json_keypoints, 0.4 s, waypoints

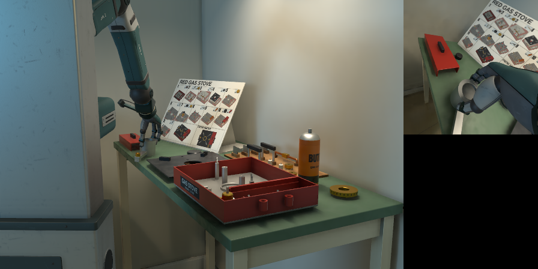R 708 -74 53, 12 22 -97, 89 -46 0, 54, tips 16 11 125, 21 80 125, 4 80 125. Base. Camera -839 -355 383, 98 5 -19, 5 -100 -1
{"arm": {"points": [694.2, -100.5, 169.3, 675.1, -57.0, 53.1, 741.1, -90.9, 53.2], "thumb": [15.6, 10.6, 124.6], "index": [20.9, 79.8, 125.3], "middle": [4.0, 79.7, 125.3]}, "base": [0.0, 0.0, 0.000]}

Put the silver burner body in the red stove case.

{"arm": {"points": [694.1, -100.4, 193.7, 682.5, -60.8, 77.4, 733.7, -87.1, 77.5], "thumb": [16.6, 33.6, 121.6], "index": [20.6, 63.7, 123.2], "middle": [3.9, 72.4, 123.9]}}
